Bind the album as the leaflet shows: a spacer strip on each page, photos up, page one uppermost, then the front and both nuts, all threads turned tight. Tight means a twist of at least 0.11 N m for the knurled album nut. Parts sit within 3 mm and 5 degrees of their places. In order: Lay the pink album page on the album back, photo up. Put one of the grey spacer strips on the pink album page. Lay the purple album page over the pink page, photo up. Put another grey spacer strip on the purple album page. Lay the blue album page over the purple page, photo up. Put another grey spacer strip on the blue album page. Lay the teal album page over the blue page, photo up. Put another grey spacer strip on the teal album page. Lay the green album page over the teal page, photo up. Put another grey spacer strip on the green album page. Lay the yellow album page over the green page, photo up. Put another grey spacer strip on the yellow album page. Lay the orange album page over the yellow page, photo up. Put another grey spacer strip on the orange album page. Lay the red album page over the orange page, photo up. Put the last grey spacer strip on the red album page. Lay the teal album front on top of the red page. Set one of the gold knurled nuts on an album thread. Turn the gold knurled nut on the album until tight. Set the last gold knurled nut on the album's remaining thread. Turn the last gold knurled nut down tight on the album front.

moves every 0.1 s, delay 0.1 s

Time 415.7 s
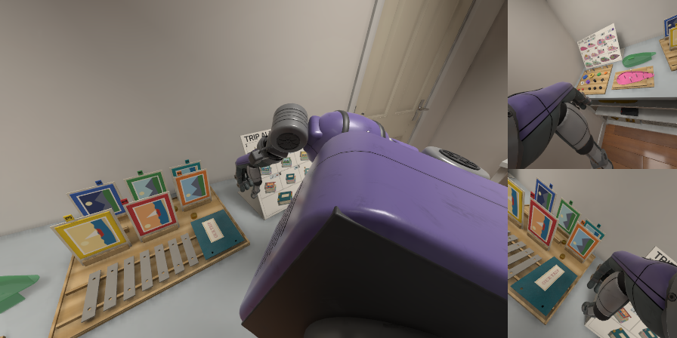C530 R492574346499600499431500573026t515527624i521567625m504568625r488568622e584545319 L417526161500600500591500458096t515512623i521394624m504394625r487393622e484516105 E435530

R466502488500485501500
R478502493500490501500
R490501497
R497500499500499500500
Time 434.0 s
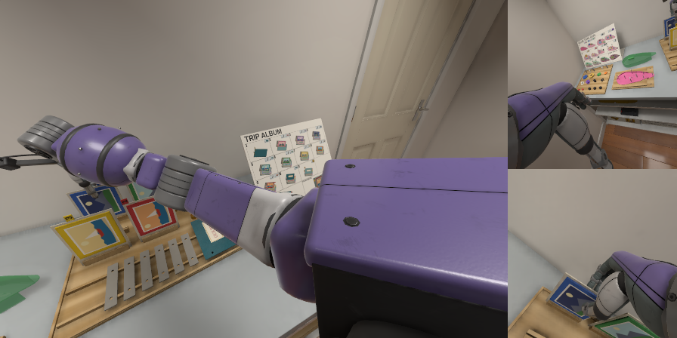C530 R380580355499600502447498585025t515527624i521567626m504567625r488567622e467549319 L417526161500600500591500458096t515512623i521394624m504394625r487393622e483517105 E435530

Rt500504500i500494500m500495500r500494500
Rt500504500i500494500m500495500r500494500
Rt500504500i500494500m500495500r500494500
Rt500504500i500494500m500495500r500494499
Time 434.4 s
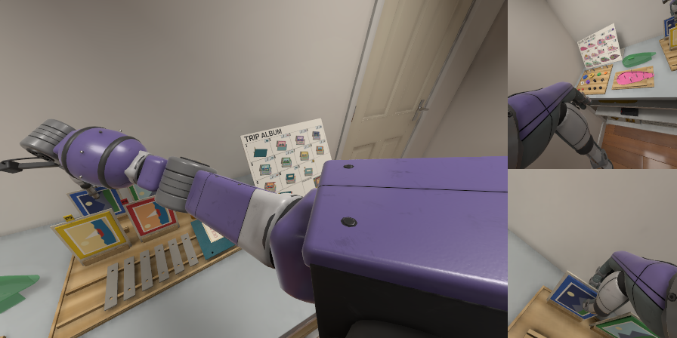C530 R380581355499600502447498585012t515532624i521559626m504561625r487559622e467549319 L417526161500600500591500458096t515512623i521394624m504394625r487393622e483517105 E435530

Rt500504500i500494500m500495500r500494499
Rt500505500i500497499m500495500
Rt500505500i500499499m500495500r500500499
Rt500504498i500494498m500500499r500499499
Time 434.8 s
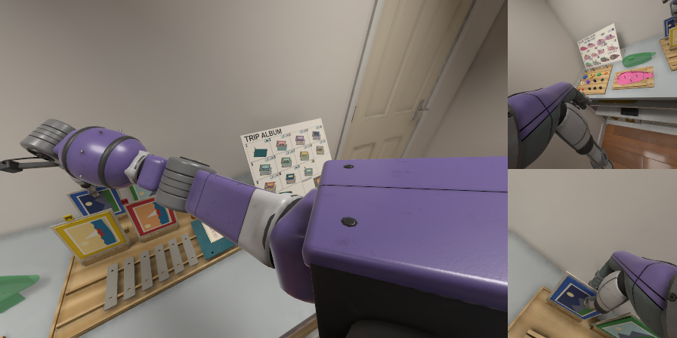C530 R380581355499600502447497585003t515536625i521554626m504555625r487554622e467549319 L417526161500600500591500458096t515512623i521394624m504394625r487393622e483517105 E435530

Rt501510496i499490497m500498498r501498499
Rt501515493i499487495m501496497
Rt501516494i499487495
hold
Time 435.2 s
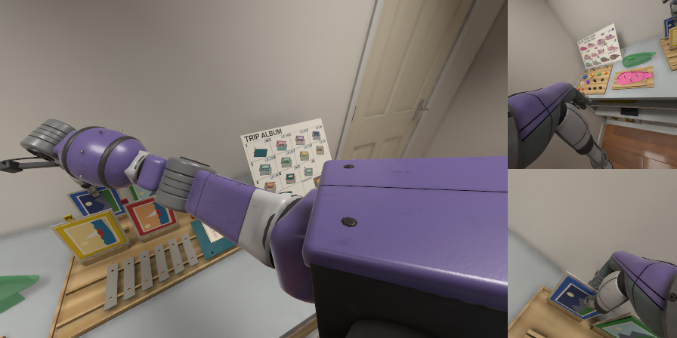C530 R380581355499600502447498585000t516538624i522553626m504554625r488554621e467549319 L417526161500600500591500458096t515512623i521394624m504394625r487393622e483517105 E435530

hold
R500488500
R501476499
R502462497498502501500
R504455495496504501500
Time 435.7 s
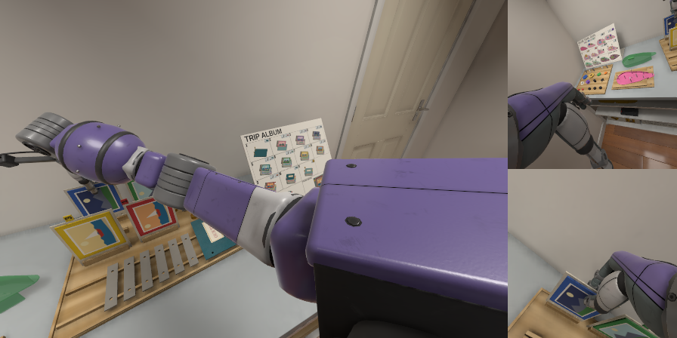C530 R381576355499600502447497585000t516538624i522552626m505554625r488554621e467547319 L417526161500600500591500458096t515512623i521394624m504394625r487393622e483517105 E435530

R505444493494505502500
R507437491492506502500
R511435491491507502500
R517437491491508502500
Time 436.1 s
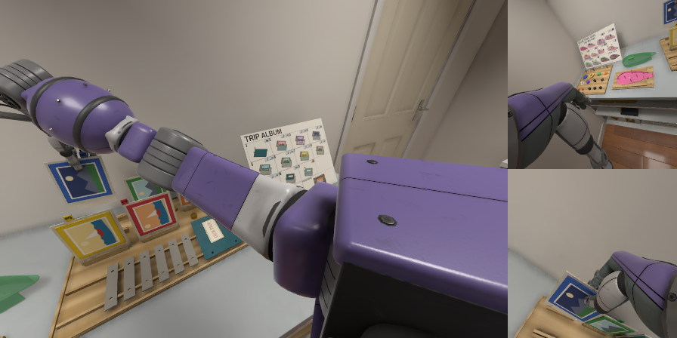C530 R383553352496600494454504588000t516538624i522552626m505554625r488554621e464534318 L417526161500600500591500458096t515512623i521394624m504394625r487393622e483517105 E435530

R534450492489510503500e515479515
R550468493487511504500t502516494r500498499e527504531
R558488498488510503500e538517540
R559504500489509503500e553515545
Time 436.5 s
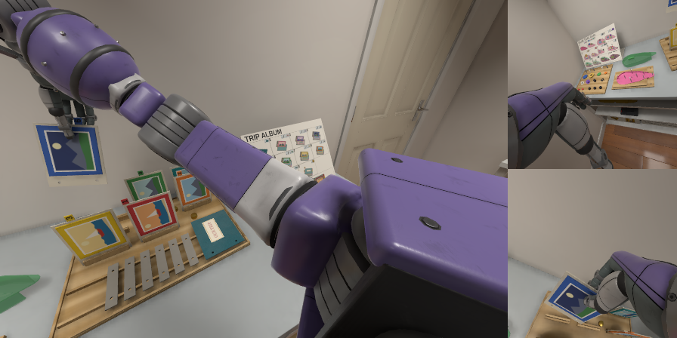C530 R396532348489597479466516593000t516538624i522552626m505554625r488554621e470525323 L417526161500600500591500458096t515512623i521394624m504394625r487393622e483517105 E435530

R562516499489509502500e566510545
R566519498488509501500e571510537
R569521499487508501500e572513528
R567520500488508502500e571515519
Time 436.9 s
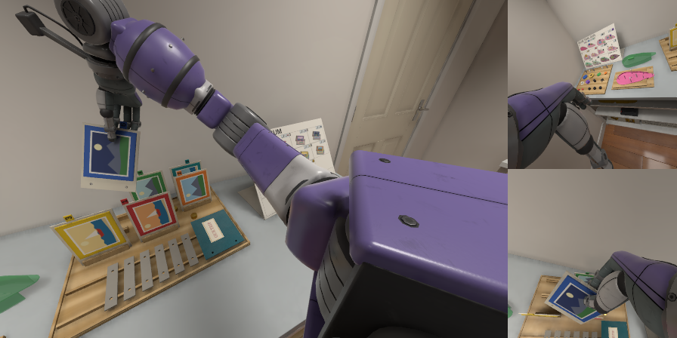C530 R422535347480592467478529593000t516538624i522552626m505553624r488553621e496531341 L417526161500600500591500458096t515512623i521394624m504394625r487393622e483517105 E435530

R567522500488509502500e576513512
R568521501488509502500 Le501499501
R569520502487509502500
R568520502488509503500
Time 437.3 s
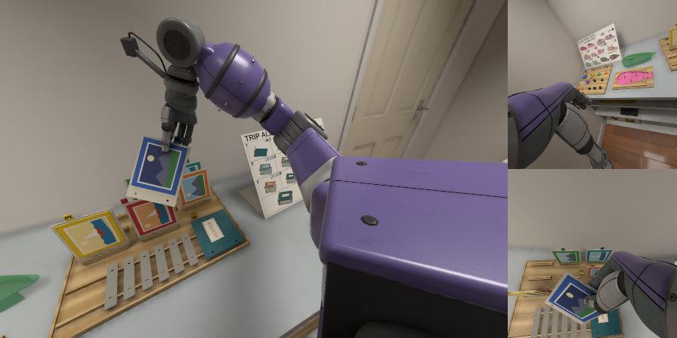C530 R451543347471585455489543589000t516538624i522552626m505553624r488553621e530535346 L417525161500600500591500458096t515512623i521394624m504394625r487393622e483516105 E435530

R567521503488509502500
R566519503488509502500e580471456
R567520504488509503500e569479450
R567521506488509503500e556487450
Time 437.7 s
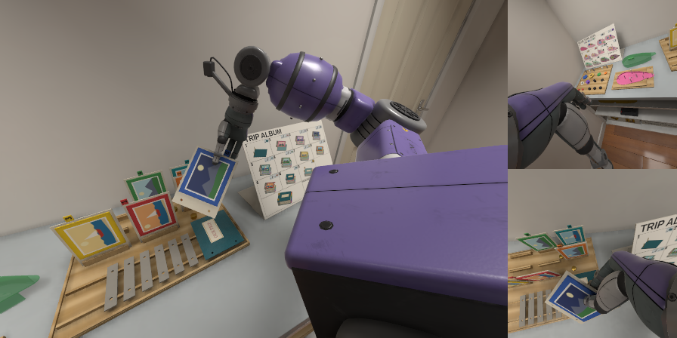C530 R479552348461575446499558581000t516538624i522552626m505553624r488553621e568526333 L417526161500600500591500458096t515512623i521394624m504394625r487393622e483516105 E435530

R567521507488510503500e545494452
R566520508489510503500e534501458
R566520508489510503500e527505462
R567521508488510502500e521506467
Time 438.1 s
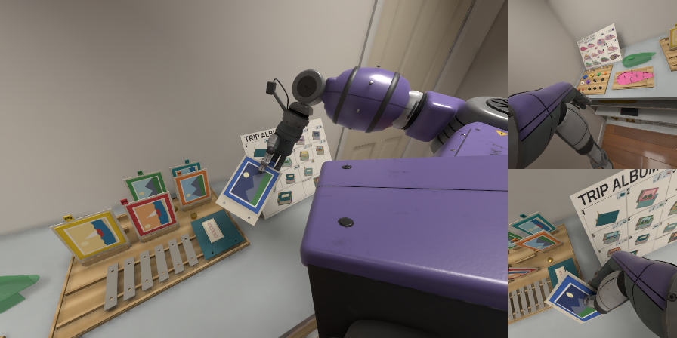C530 R508560350449562441506571570000t516538624i522552626m505553624r488553621e588523313 L417526161500600500591500458096t515512623i521394624m504394625r487393622e483516105 E435530

R565520508488509502500e514507476
R565520508489509503500e511508480
R564521508489509502500e507508487
R566521508488510502500e503508495
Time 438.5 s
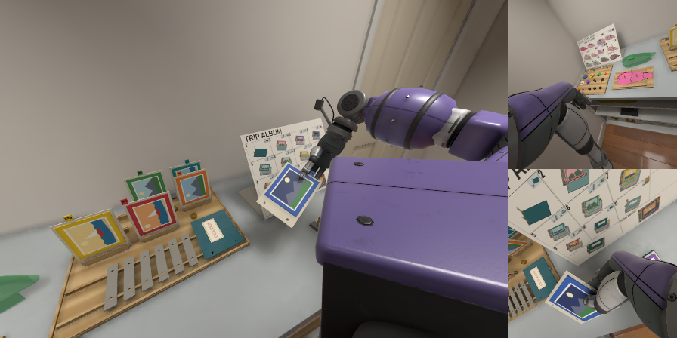C530 R536568354437548439511583555000t516538624i522552626m505553624r488553621e596527301 L417526161500600500591500458096t515512623i521394624m504394625r487393622e483516105 E435530

R566521508488510502500e500509502
R566521508489509503500
R560524507490508502500
R551529507491507501500
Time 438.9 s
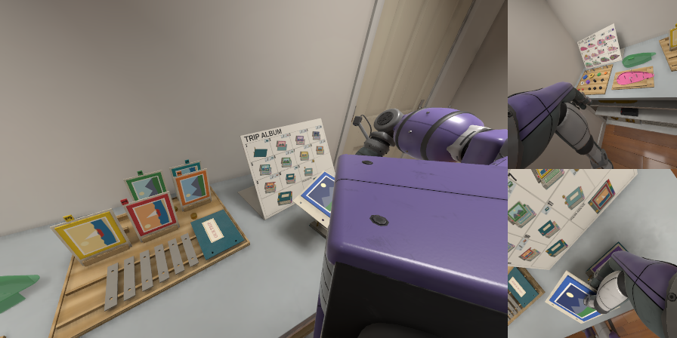C530 R565577357426534443514592537000t516538624i522552626m505553624r488553621e596532301 L417526161500600500591500458096t515512623i521394624m504394625r487393622e483516105 E435530

R534529505494505501500
R515526503497502500500
R504517501
hold
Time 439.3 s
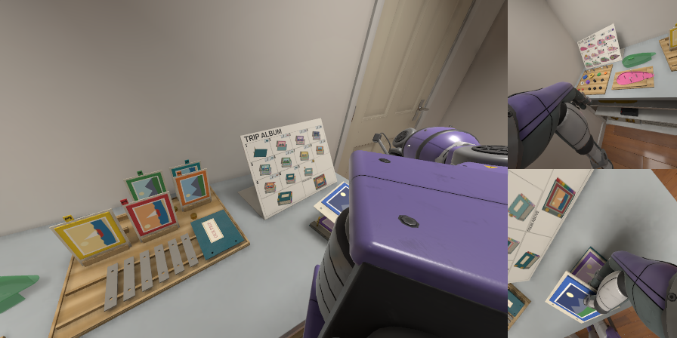C530 R580589359420526446513595527000t516538624i522552626m505553624r488553621e592539309 L417526161500600500591500458096t515512623i521394624m504394625r487393622e483516105 E435530

R500501501500500499500
hold
Rt503517494i497487495m500498499
R499501500499501498500
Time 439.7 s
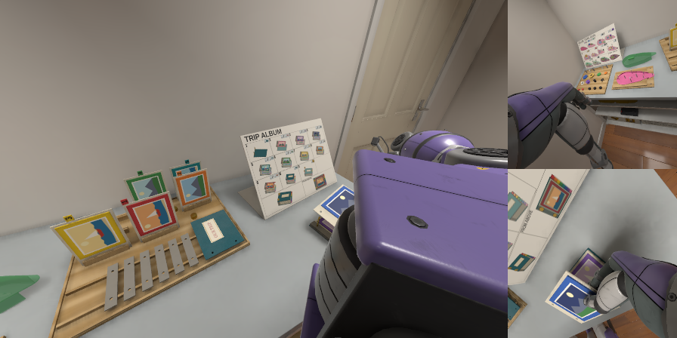C530 R580591359421527446514595527000t516538624i522552626m505553624r488553621e591540310 L417526161500600500591500458096t515512623i521394624m504394625r487393622e483516105 E435530

R500502500497502495500
R501503500495503493500
R500504501495503493500
R500504501497502495500
